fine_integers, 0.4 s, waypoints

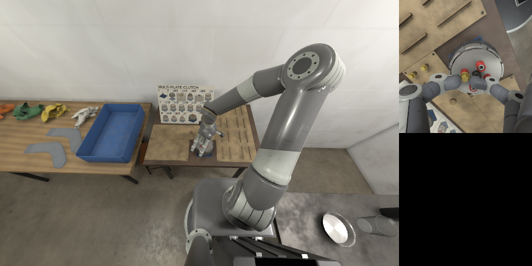R 455 118 111, 0 0 -100, -82 57 0, 13, tips 0 -19 158, 30 122 159, 0 17 160, -30 125 157. Camera 10 158 874, 55 1 -84, 3 -100 0
45478,11836,11061,14580,-27826,-7,1279,0,-1935,15800,3034,12228,15919,0,1674,16003,-3034,12455,15702

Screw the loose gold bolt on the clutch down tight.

45389,11867,11068,14489,-27869,0,367,0,-1435,15800,3034,12428,15719,0,1174,16003,-3034,12408,15684
